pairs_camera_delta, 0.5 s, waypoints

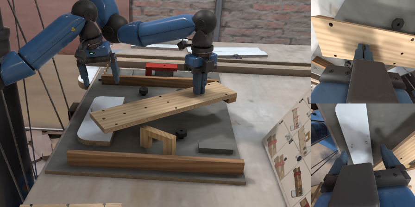R -174 -76 1129, 14 83 53, 99 -8 -12, 90. L 142 -45 1149, -2 89 45, -86 22 -45, 7. Base. Camera 1411, 2 -89 -46

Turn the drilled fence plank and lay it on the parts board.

R: position x=+0 y=+0 z=+0 | L: position x=-7 y=+11 z=-9 rotation rx=-0.4 ry=+10.8 rz=+6.5 grip=-7 | base forward=+0 left=+0 turn_left=+0.0
